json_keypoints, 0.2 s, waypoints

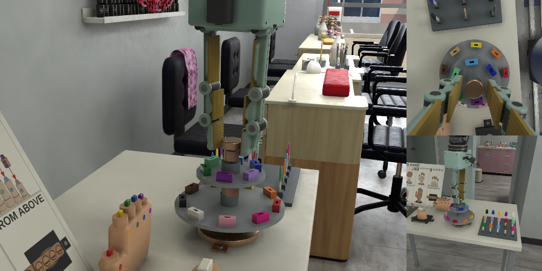R 661 -101 1013, 1 0 -100, -97 25 -1, 44. Camera 515 586 1215, 26 -93 -28, -96 -27 2
{"arm": {"points": [660.0, -100.8, 1132.8, 691.7, -108.9, 1013.0, 629.8, -92.7, 1012.6]}}

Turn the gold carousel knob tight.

{"arm": {"points": [660.0, -101.0, 1132.8, 692.5, -97.0, 1013.0, 629.0, -104.6, 1012.6]}}
